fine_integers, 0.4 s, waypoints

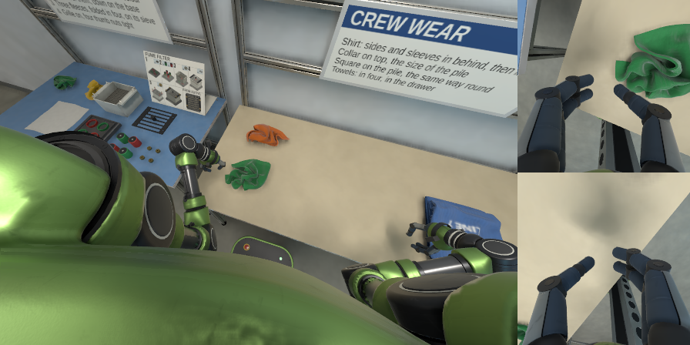R 347 -553 953, 0 0 -100, -85 -53 0, 26, tips 0 -22 146, 12 21 147, -12 21 146. L 415 346 947, 10 9 -99, 34 -94 -5, 29, tips 0 23 145, 12 -23 147, -12 -23 147. Base. Head 17 63. Camera 93 18 1690, 43 13 -89, 30 -96 0
34692,-55264,95296,-27465,15243,-49,2553,0,-2186,14554,1152,2071,14651,-1151,2082,14649,41466,34617,94685,-30236,-5183,-1766,2889,0,2328,14541,1151,-2251,14677,-1152,-2290,14677,0,0,0,3001,10985

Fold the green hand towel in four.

34691,-55270,95290,-27470,15245,-63,2527,0,-2228,14551,1152,2112,14643,-1152,2129,14634,44383,28988,88762,-31153,-3785,-42,2868,0,2354,14547,1151,-2293,14685,-1152,-2299,14682,8,-15,1,2995,10985
